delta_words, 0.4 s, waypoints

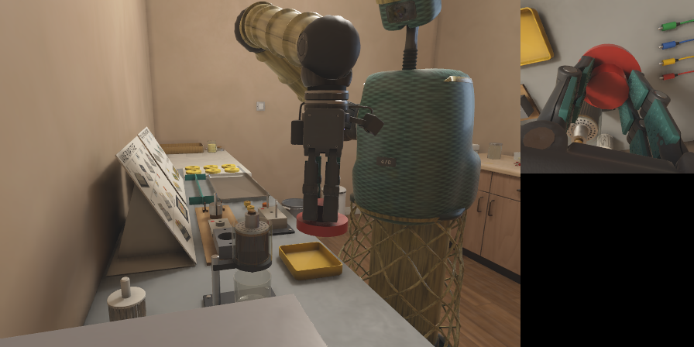R 96 154 497, -1 100 0, -24 0 -97, 41. Base. Camera 365, 0 21 98, 100 0 0

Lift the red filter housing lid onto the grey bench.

R right 54 down 65 near 18 tipnear 1 cw 47 close 9 B501500500
